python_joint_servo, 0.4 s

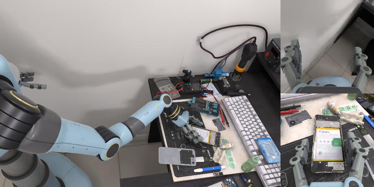R joints 29 13 58 -46 -69 -108, 569 -547 778, 22 -82 -53, -93 -35 14, 78. L joints -49 -11 142 24 -39 -23, 288 172 853, 82 -21 -54, -11 -97 21, 104. Torso joints 438. Camera -21 -603 1656, 53 35 -77, 60 -80 5
right.servo_j([0.501, 0.224, 1.021, -0.797, -1.204, -1.880])
right.gripper.move(0.078)
left.servo_j([-0.851, -0.188, 2.478, 0.421, -0.689, -0.405])
left.gripper.move(0.104)
torso.move(0.438)

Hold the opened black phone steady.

right.servo_j([0.502, 0.225, 1.018, -0.796, -1.204, -1.881])
right.gripper.move(0.058)
